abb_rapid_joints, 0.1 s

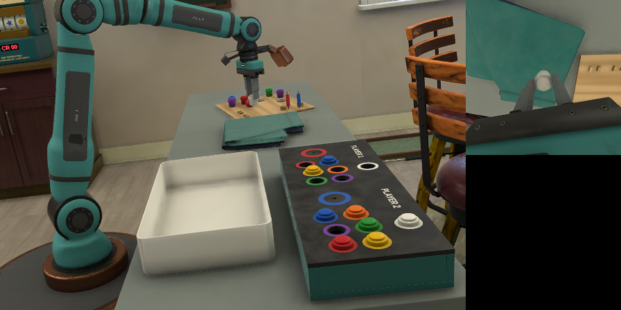R joints -20 9 99 0 72 0, 693 236 867, -1 0 -100, -34 94 0, 33. Base. Camera 393 -1473 1238, 11 94 -32, 98 -16 -12
MoveAbsJ [-20.4,8.9,99.1,0.1,72.1,0.2], vmax, fine, tool0;
g_MoveTo 33.0;
Set_base [0.0,0.0,0.0];

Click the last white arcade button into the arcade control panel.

MoveAbsJ [-14.0,7.9,100.3,-0.3,71.9,-6.1], vmax, fine, tool0;
g_MoveTo 0.3;
